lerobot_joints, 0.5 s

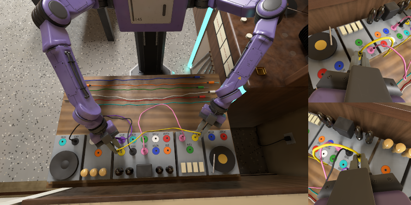R joints 116 20 32 69 -15 -26 -23, 726 -154 108, 53 38 -76, 58 -82 0, 11. L joints 114 46 48 91 -67 -25 7, 667 203 109, 58 -40 -71, -57 -82 0, 11. Torso joints 697. Base. Camera 798 -12 802, -37 2 -93, 3 100 2
{"right_j1.pos": 116.3, "right_j2.pos": 20.1, "right_j3.pos": 31.7, "right_j4.pos": 69.1, "right_j5.pos": -15.1, "right_j6.pos": -26.2, "right_j7.pos": -23.0, "right_grip.pos": 12, "left_j1.pos": 114.0, "left_j2.pos": 46.3, "left_j3.pos": 47.8, "left_j4.pos": 91.0, "left_j5.pos": -67.1, "left_j6.pos": -24.5, "left_j7.pos": 6.9, "left_grip.pos": 12, "t1.pos": 696.8, "forward.pos": 0.0, "left.pos": 0.0, "turn_left.pos": 0.0}

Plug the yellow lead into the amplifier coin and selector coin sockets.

{"right_j1.pos": 109.8, "right_j2.pos": 19.7, "right_j3.pos": 33.0, "right_j4.pos": 66.2, "right_j5.pos": -16.0, "right_j6.pos": -22.9, "right_j7.pos": -26.4, "right_grip.pos": 0, "left_j1.pos": 109.1, "left_j2.pos": 44.0, "left_j3.pos": 46.2, "left_j4.pos": 88.5, "left_j5.pos": -69.7, "left_j6.pos": -18.5, "left_j7.pos": 5.6, "left_grip.pos": 0, "t1.pos": 696.6, "forward.pos": 0.1, "left.pos": 0.0, "turn_left.pos": 0.0}
